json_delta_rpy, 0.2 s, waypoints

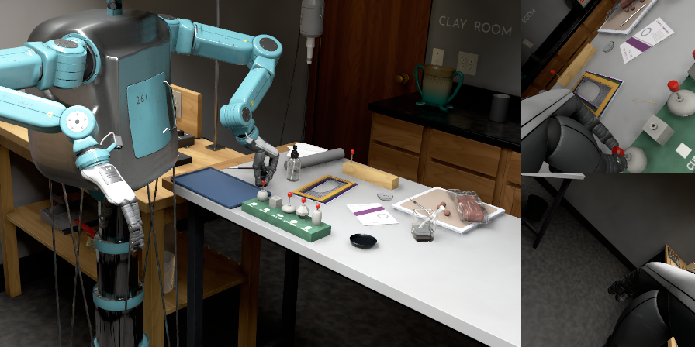R 323 -504 222, 0 1 -100, 91 -42 0, 96, tips 15 -12 123, 21 106 124, 4 106 125. L 359 212 91, -4 -4 -100, -57 -82 5, 2, tips 15 -33 125, 16 -57 126, 6 -44 72. Base. Camera 995 -1590 829, -32 88 -35, 93 35 4

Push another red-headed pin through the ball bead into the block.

{"left": {"position": {"x": 0.8, "y": 0.4, "z": -1.8}, "grip": 0.01, "middle": {"middle_x": 0.0, "middle_y": 0.1, "middle_z": -0.2}}}
